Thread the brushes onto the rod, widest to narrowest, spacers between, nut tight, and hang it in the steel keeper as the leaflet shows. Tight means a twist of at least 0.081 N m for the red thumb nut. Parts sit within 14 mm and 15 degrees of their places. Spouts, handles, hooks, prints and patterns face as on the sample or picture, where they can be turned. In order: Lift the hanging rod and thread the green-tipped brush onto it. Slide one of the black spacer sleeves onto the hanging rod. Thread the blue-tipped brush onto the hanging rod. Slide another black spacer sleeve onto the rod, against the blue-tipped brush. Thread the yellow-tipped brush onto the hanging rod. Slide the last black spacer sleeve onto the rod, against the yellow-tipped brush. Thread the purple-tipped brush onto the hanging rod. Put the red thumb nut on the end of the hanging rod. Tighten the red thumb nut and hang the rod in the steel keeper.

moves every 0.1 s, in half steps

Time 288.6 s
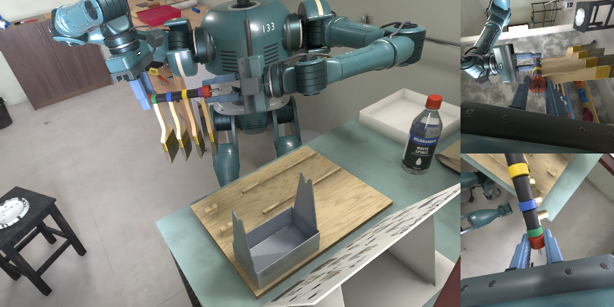C538 R441585411513599496483499401023e385549466 L476577405402511516503590456026e592577438

L499500502398512518500
L500498500397512517500
L499498502395512519500e495532497
L499500502397514520500
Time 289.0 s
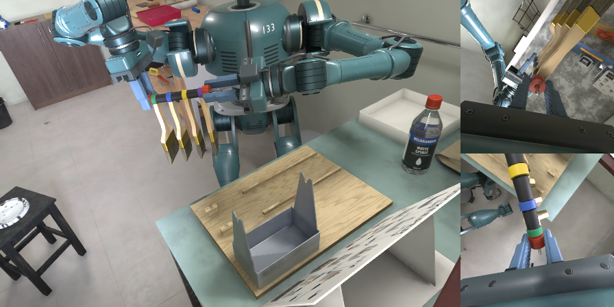C538 R441585411513599497483499401023e385549466 L476577404402511515489532406026e591585437

L500498500398514518500
L499498502397512517500
L499500502398512518500
L499500502397514517500
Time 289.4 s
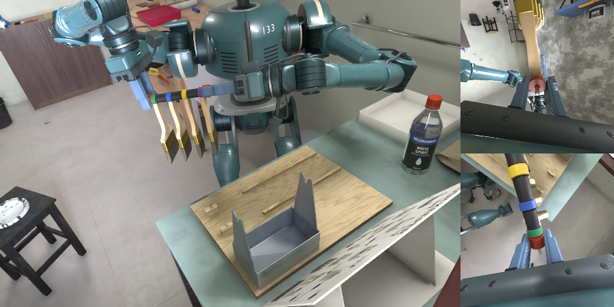C538 R441585411513599496483499401023e385550466 L476577404402512515481454413026e589593437

L500500500395514519500e484534499
L499500502398512518500
L501500503398512518500
L499500502397512517500
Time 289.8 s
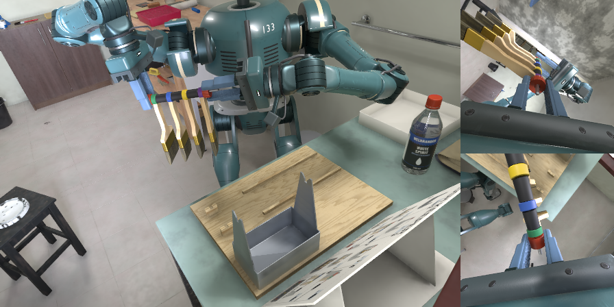C538 R441585411513599496483499401023e385549466 L476577404402511516485405474026e585600437

L499500502397512517500e481528500
L499500502401512517500
L500500500415510514500
L500500500437508509500
